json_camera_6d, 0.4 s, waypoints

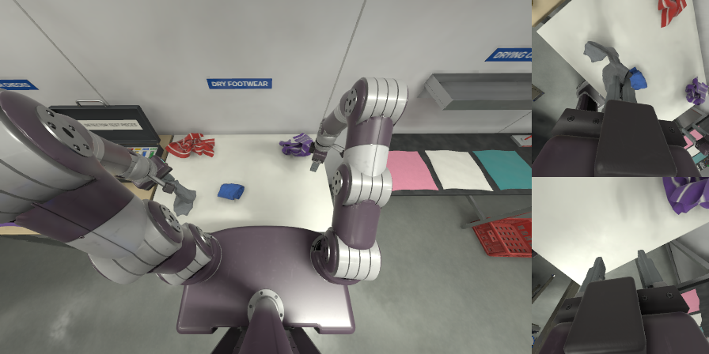R 227 -64 815, 0 49 87, 35 -82 46, 60. L -340 6 617, -4 18 98, 70 -70 16, 8. Base. Head 0 60. Camera 1687, 0 -50 -87
{"right": {"position": [0.227, -0.064, 0.815], "rotation": [-0.938, -0.301, 0.171, 0.346, -0.818, 0.460], "gripper": 0.060}, "left": {"position": [-0.340, 0.006, 0.617], "rotation": [-0.712, -0.695, 0.102, 0.701, -0.696, 0.156], "gripper": 0.008}, "base": [0.000, 0.000, 0.000], "head": [0.000, 1.048]}

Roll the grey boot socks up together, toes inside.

{"right": {"position": [0.227, -0.064, 0.815], "rotation": [-0.938, -0.302, 0.170, 0.346, -0.818, 0.460], "gripper": 0.060}, "left": {"position": [-0.372, -0.002, 0.574], "rotation": [-0.495, -0.865, 0.082, 0.854, -0.467, 0.229], "gripper": 0.008}, "base": [0.000, 0.000, 0.000], "head": [0.000, 1.048]}
